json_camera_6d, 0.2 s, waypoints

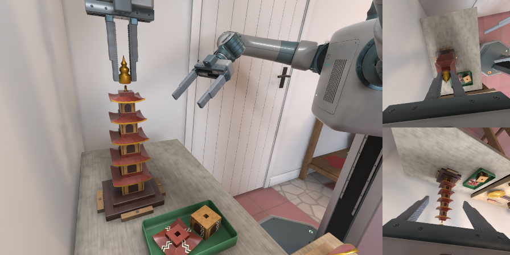R -10 -91 598, -61 75 -27, 67 30 -67, 110. L -154 -120 440, -6 93 35, 91 -9 41, 26. Base. Camera 396, 6 -93 -35
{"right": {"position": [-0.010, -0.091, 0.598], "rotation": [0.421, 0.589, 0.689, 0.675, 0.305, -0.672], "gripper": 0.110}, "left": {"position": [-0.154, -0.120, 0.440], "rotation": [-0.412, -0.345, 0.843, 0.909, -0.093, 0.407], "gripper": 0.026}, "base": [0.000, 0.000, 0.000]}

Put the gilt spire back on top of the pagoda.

{"right": {"position": [-0.010, -0.091, 0.598], "rotation": [0.421, 0.590, 0.689, 0.675, 0.304, -0.672], "gripper": 0.110}, "left": {"position": [-0.154, -0.109, 0.444], "rotation": [-0.459, -0.340, 0.820, 0.886, -0.112, 0.450], "gripper": 0.000}, "base": [0.000, 0.000, 0.000]}
